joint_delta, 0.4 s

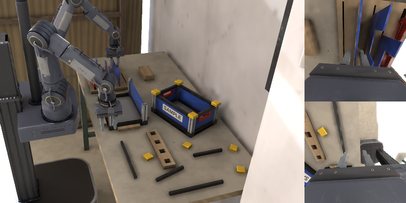R joints 18 -5 -20 120 -21 54 63, 260 -423 147, 0 0 -100, -100 0 0, 45. L joints -6 31 -19 102 -14 46 -90, 458 284 72, 0 0 -100, -100 1 0, 26. Torso joints 504. Base. Camera 6 -1636 1086, 29 79 -54, 95 -32 4

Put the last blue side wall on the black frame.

L500500500500500500500474 B500500500
